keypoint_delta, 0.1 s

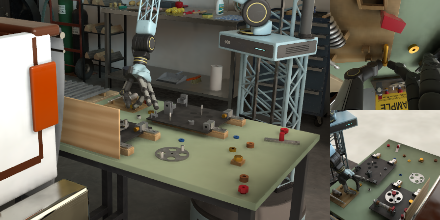R -127 638 1992, -15 87 -46, 84 -13 -53, 9, tips 0 -18 175, 30 107 171, 0 15 177, -30 108 170. Base. Camera 674, 1 32 95, 100 -2 0

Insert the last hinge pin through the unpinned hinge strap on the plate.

R500500500508498495492501505t500526487i500502499m500461477r500495503
